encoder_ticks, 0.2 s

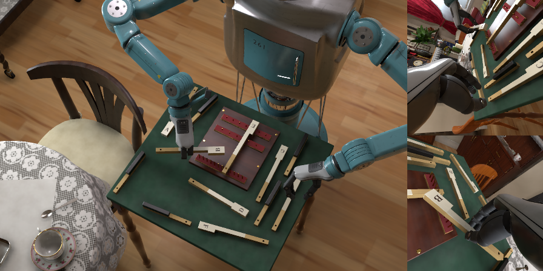R joints 96 41 -103 115 51 -54 56, 495 -102 886, -1 -3 -100, 85 53 -2, 7, tips 14 34 125, 20 57 125, 4 57 125. L joints 53 75 -55 120 82 -38 -39, 481 262 916, 41 2 -91, -32 94 -13, 21, tips 15 -29 124, 21 -65 125, 4 -65 125. Torso joints 271. Base. Camera 1136 395 2406, -40 -27 -87, -50 87 -4
3140,2519,872,3359,2629,1434,2681,7,14,34,125,20,57,125,4,57,125,2646,2907,1426,3418,2981,1620,1602,21,15,-29,124,21,-65,125,4,-65,125,271,0,0,2048

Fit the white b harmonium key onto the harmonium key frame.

3175,2536,829,3369,2801,1570,2366,0,14,47,121,20,50,123,4,51,122,2646,2906,1425,3417,2981,1619,1602,22,15,-28,124,21,-65,125,4,-65,125,271,0,0,2048
